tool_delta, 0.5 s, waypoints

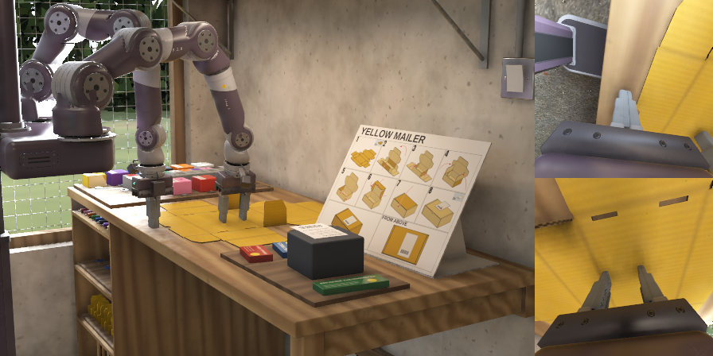R -92 449 1959, -9 98 18, -88 0 -48, 48. L -293 454 1905, 0 100 0, 85 0 52, 0. Base. Camera 1316, 0 17 98, 100 0 0

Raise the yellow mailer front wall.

R503502513500499500501 L505513503501500500500 B500500500
